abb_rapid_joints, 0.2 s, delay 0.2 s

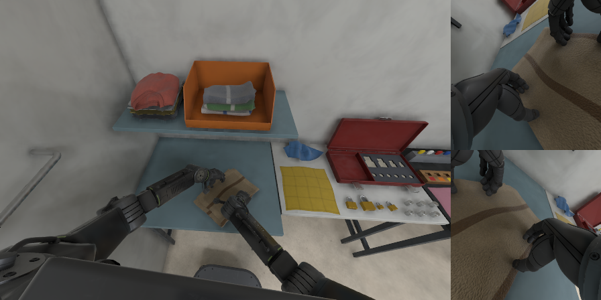R joints 8 -1 -45 73 -31 -69 78, 436 -18 798, 0 0 -100, 91 -40 0, 46, tips 13 10 104, 18 68 105, 3 68 105, -11 69 102, -23 71 92. L joints 31 21 -57 59 59 -32 -29, 524 101 798, 1 0 -100, -67 75 0, 46, tips 13 -10 105, 18 -68 105, 3 -68 105, -11 -69 102, -24 -71 92. Torso joints 894. Base. Head 7 50. Camera 128 10 1560, 63 8 -77, 12 -99 0
T_ROB_R: MoveAbsJ [8.5,-1.0,-44.9,73.2,-31.2,-68.5,78.0], vmax, fine, tool0;
T_ROB_R: g_MoveTo 45.8;
T_ROB_R: Set_thumb [12.6,9.8,104.2];
T_ROB_R: Set_index [17.7,68.3,105.2];
T_ROB_R: Set_middle [3.4,68.1,104.7];
T_ROB_R: Set_ring [-10.8,68.8,102.2];
T_ROB_R: Set_little [-22.7,70.5,92.0];
T_ROB_L: MoveAbsJ [31.0,21.3,-56.8,59.0,59.1,-32.1,-29.4], vmax, fine, tool0;
T_ROB_L: g_MoveTo 45.7;
T_ROB_L: Set_thumb [12.6,-9.8,104.6];
T_ROB_L: Set_index [17.8,-68.1,105.1];
T_ROB_L: Set_middle [3.2,-68.1,105.3];
T_ROB_L: Set_ring [-11.0,-69.0,102.4];
T_ROB_L: Set_little [-23.6,-70.5,91.9];
Set_torso [894.3];
Set_base [0.0,0.0,0.0];
Set_head [7.0,50.4];

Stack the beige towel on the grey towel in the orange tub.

T_ROB_R: MoveAbsJ [8.6,-1.2,-45.0,72.6,-31.3,-68.2,78.2], vmax, fine, tool0;
T_ROB_R: g_MoveTo 16.7;
T_ROB_R: Set_thumb [13.7,29.8,101.7];
T_ROB_R: Set_index [17.7,58.2,104.7];
T_ROB_R: Set_middle [3.4,62.0,104.7];
T_ROB_R: Set_ring [-10.7,61.0,102.2];
T_ROB_R: Set_little [-22.7,62.3,92.0];
T_ROB_L: MoveAbsJ [31.0,21.1,-56.8,58.3,59.5,-31.9,-30.0], vmax, fine, tool0;
T_ROB_L: g_MoveTo 18.1;
T_ROB_L: Set_thumb [13.6,-28.9,101.3];
T_ROB_L: Set_index [17.9,-57.1,104.1];
T_ROB_L: Set_middle [3.2,-62.2,104.2];
T_ROB_L: Set_ring [-11.0,-60.3,102.5];
T_ROB_L: Set_little [-23.6,-62.4,92.0];
